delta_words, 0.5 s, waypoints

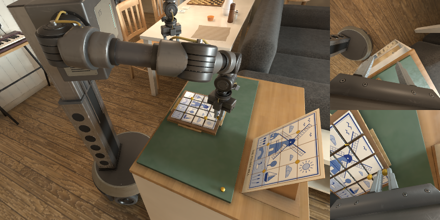R 207 651 608, 0 100 0, 76 0 -65, 15. L 6 518 1095, 0 100 0, 97 0 25, 62. Base. Camera 724, -5 70 72, 100 7 0

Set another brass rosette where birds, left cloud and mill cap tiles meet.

R left 2 up 2 away 112 tipaway 0 close 7 L up 1 tipaway 1 B500500500
